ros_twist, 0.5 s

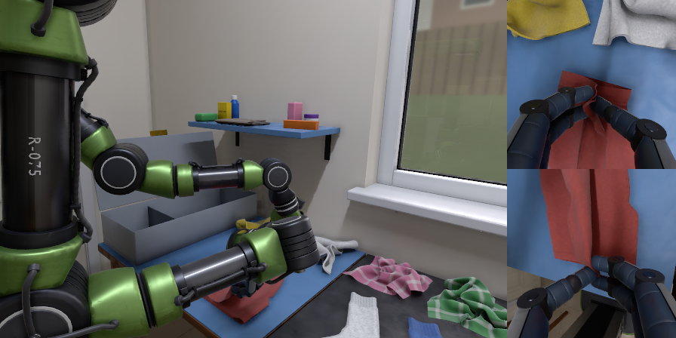R 388 -166 77, 22 45 -87, 11 -89 -44, 0, tips 0 -4 140, 12 7 144, -12 5 144. L 614 -111 65, 26 41 -87, 12 -91 -39, 0, tips 0 7 143, 12 -7 145, -12 -7 145. Base. Camera -52 -588 467, 74 64 -22, 65 -76 1

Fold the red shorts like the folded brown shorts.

right_twist: {linear: {x: 0.000, y: -0.001, z: -0.001}, angular: {x: 0.01, y: 0.00, z: 0.00}}
right_gripper: {position: 0.000}
right_thumb: {thumb_x: 0.000, thumb_y: 0.000, thumb_z: 0.000}
right_index: {index_x: 0.000, index_y: 0.000, index_z: 0.000}
right_middle: {middle_x: 0.000, middle_y: 0.000, middle_z: 0.000}
left_twist: {linear: {x: 0.002, y: 0.002, z: -0.002}, angular: {x: 0.01, y: -0.01, z: 0.00}}
left_gripper: {position: 0.000}
left_thumb: {thumb_x: 0.000, thumb_y: 0.000, thumb_z: 0.000}
left_index: {index_x: 0.000, index_y: 0.000, index_z: 0.000}
left_middle: {middle_x: 0.000, middle_y: 0.000, middle_z: 0.000}
cmd_vel: {linear: {x: 0.000, y: 0.000}, angular: {z: 0.000}}
